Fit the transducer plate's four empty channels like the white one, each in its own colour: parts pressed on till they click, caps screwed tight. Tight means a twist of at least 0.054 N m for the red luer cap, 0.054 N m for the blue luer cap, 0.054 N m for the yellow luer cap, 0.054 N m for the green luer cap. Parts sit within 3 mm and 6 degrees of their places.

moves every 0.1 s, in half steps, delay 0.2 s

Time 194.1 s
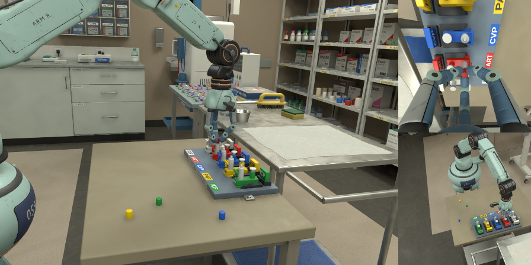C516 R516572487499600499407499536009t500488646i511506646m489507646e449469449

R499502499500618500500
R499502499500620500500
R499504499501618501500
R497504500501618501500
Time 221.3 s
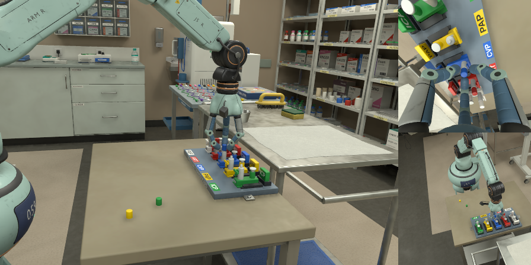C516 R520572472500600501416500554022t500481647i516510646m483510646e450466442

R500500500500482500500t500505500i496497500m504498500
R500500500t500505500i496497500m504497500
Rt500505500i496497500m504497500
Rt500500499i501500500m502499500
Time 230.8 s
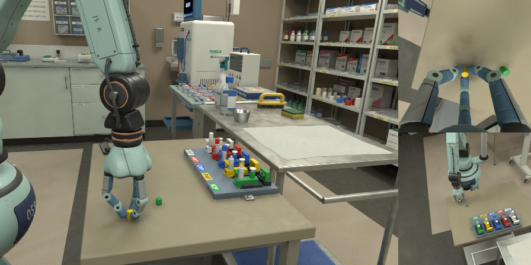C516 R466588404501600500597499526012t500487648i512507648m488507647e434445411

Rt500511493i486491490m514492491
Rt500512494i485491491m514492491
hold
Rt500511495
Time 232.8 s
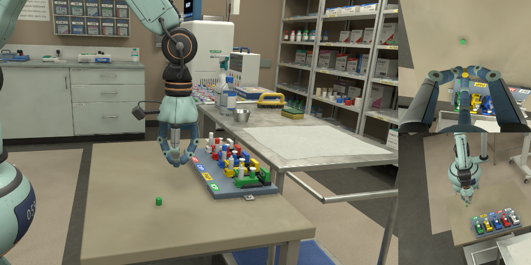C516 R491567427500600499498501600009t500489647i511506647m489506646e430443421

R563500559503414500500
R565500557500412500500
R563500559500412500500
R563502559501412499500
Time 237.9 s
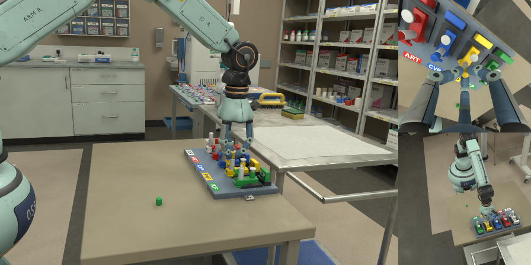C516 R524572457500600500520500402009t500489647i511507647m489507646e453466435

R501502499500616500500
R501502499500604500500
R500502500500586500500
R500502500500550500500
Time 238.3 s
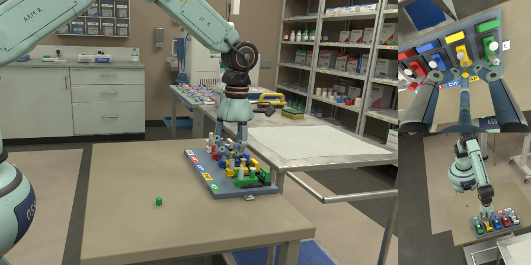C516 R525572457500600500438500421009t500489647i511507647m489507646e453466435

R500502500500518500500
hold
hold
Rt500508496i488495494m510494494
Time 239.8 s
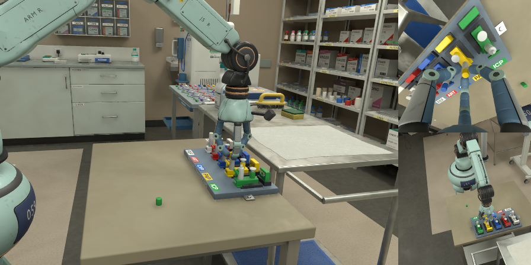C516 R524573457500600500419500442020t500482647i515509647m485509646e453466435

R497498500500416500500
R500500500500402500500
R500500500500392500500
R500500500500390500500
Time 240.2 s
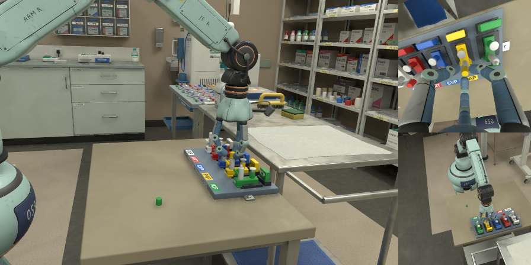C516 R524572457500600500458500409022t500481647i516509647m484509647e452466435

R500500500500388500500
R500500500500388500500
R499500499500388500500
R499500499500388500500
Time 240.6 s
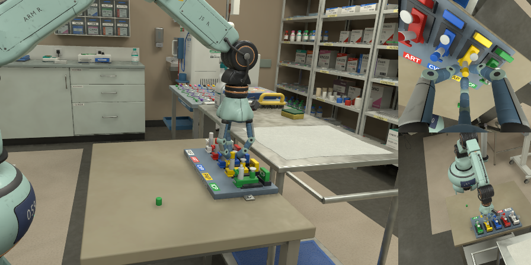C516 R524572457500600500538500408022t500481647i516509647m484509647e452466435

R500500500501388501500
R500500500501388501500
R500500500500390500500
R500500500500388500500
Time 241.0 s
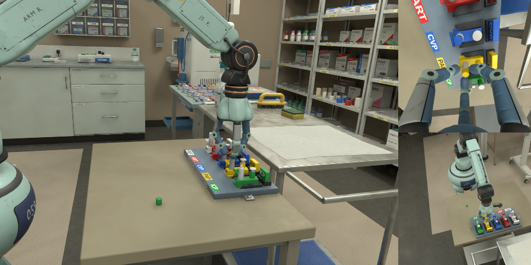C516 R524572457499600500594501466022t500481647i516509647m484509647e452466435

R500500500500388500500
R501500499500388500500
R501500499500388500500
R500500500500388500500
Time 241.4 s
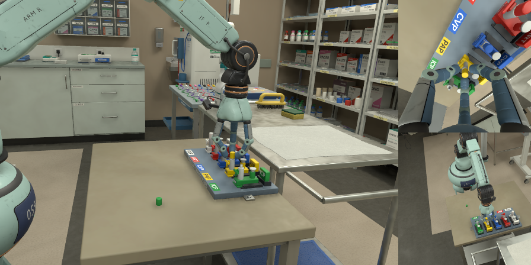C516 R524572457500600500588500547022t500481647i516509647m484509647e452466435

R500500500500388500500
R500500500500390500500
R500500500500388500500
R500500500500388500500
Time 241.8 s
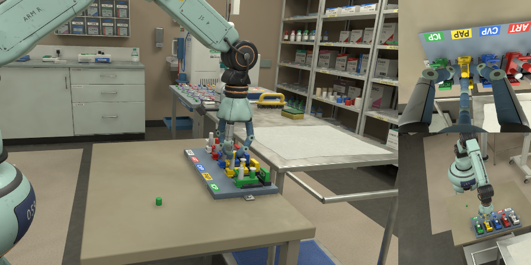C516 R524572456500600500525500597022t500481647i516509647m484509647e452466435

R500500500500390500500
R501500501500388500500
R501500501500390500500
R500500500500402500500
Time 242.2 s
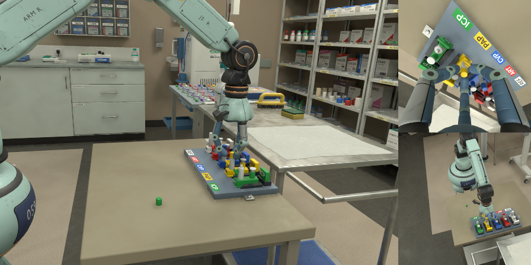C516 R524572456500600500445500584022t500481647i516509647m484509647e452466435

R500500500500418500500t500506500i495497500m504498500
R500500500500450500500
Rt500506500i495497500m504497500
Rt500506500i495497500m504497500
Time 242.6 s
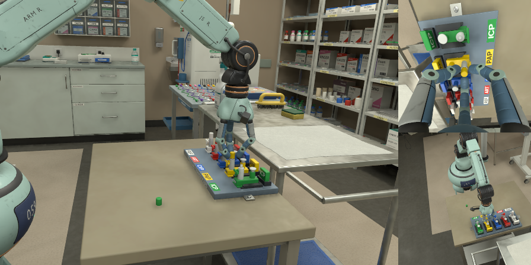C516 R524572457500600500405500532017t500484647i515508647m485508647e452466435

Rt500501500i499499500m504497500
Rt500504498i495497497m504498498
Rt500509495i488493493m510494494
Rt500514492i483490489m515492490
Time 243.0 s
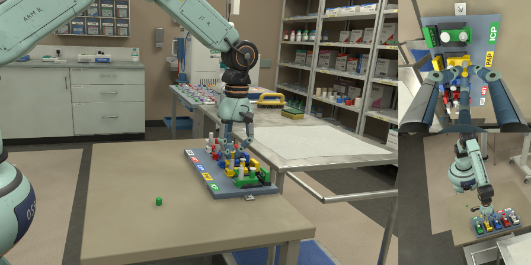C516 R524572457500600500404500529011t500487648i512507648m488507648e452466435

Rt500512494i485492491m513492492
hold
hold
R500500500500518500500
R500500500500540500500
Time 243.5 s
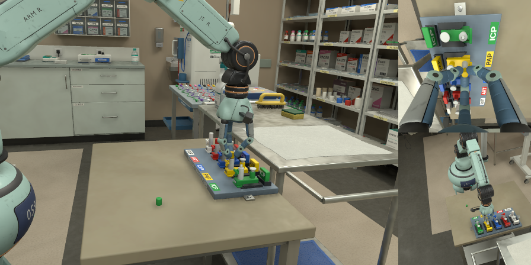C516 R524572457500600500404500529009t500488647i511506647m489506646e452466435

R501500501500564500500
R503502500500584500500
R503502500499596501500i485491490m514492491
R500502500499604501500t500513493i483490489m515491490
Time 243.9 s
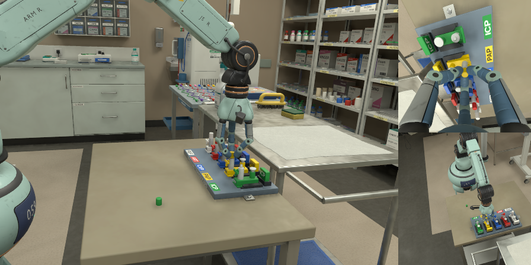C516 R524572457500600500416500554009t500488647i511506647m489506646e453466435

R500502500500608500500
R500502500500608500500
R500502500499608501500
R500502500499610501500
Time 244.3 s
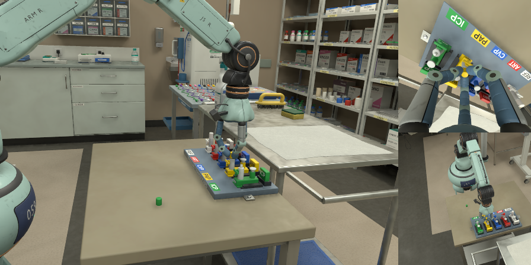C516 R524572457499600500476500597009t500488647i511506647m490506646e453466435

R499502501499608499500
R499502501499608499500
R500502503500610500500
R501502501500608500500
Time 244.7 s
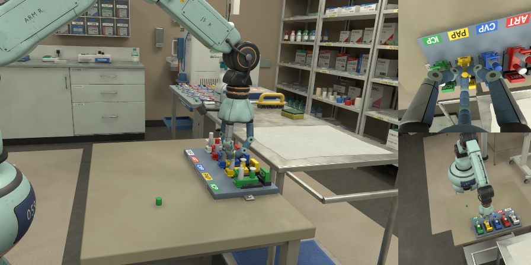C516 R524572457499600499553501585009t500488647i511506647m489506646e453466435

R500502500500610500500
R500502500500610500500
R501502501499608501500
R500502503499608501500
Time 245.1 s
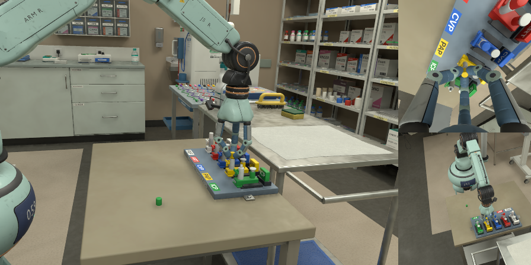C516 R524572457499600500598501520009t500488646i511506647m489506646e453466435

R500502503500608500500
R501502501500610500500
R501502501500608500500
R501502501499608499500
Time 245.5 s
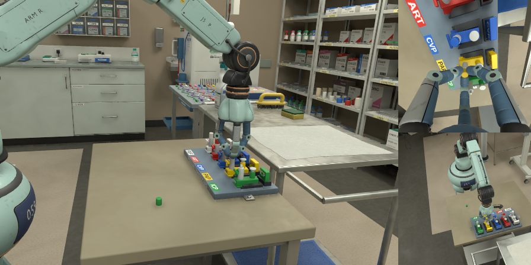C516 R524573457498600500582501443009t500488646i511506646m489507646e453467435

R501502501499608499500i482494490m513488491
R503502500499606501500
R503500500499598501500i481498490m510484491
R503500500500580500500i480500490m509483491
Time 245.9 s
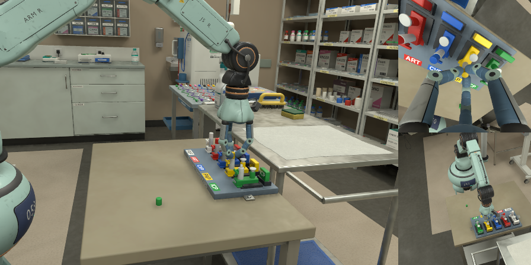C516 R524573457499600501516501401008t500489646i512502646m492510645e453466435

R500500500500548500500i481501491m508481491
Ri481502492m508479491
hold
Rt501512493i481504492m507478490
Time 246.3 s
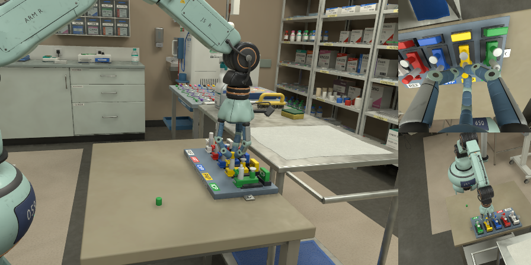C516 R525573457499600501460500408008t500489646i511500645m493512645e453467435

Rt501509495i487500494m508485492
Rt500503498i495501498m503495498
Rt500499500i501501500m500501500
Rt500497500i503502500m497501500
Rt500495500i504503500m495502500
Rt500493500i506508500m491501500
Ri504508501m492498501
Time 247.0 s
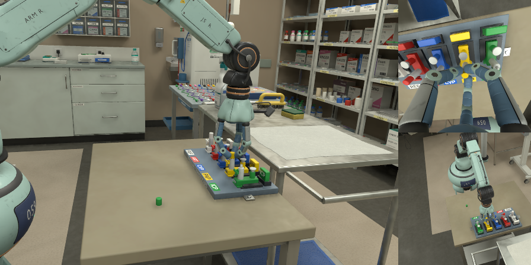C516 R525573457499600501459500409012t500487646i513500645m492514646e453467435

Rm495497501
Rm498497501
hold
Ri500501500
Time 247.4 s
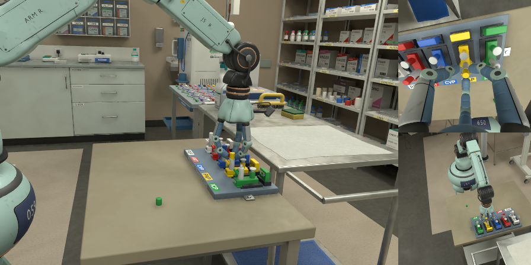C516 R525573457499600501459500409024t500481646i517508646m483512646e453467435

Ri500501501m500499500
hold
R500498500
R500480500
R493462496499496499500t500499501i501501500m499500500
R465460472499472499500
R435472446500444500500t500499500
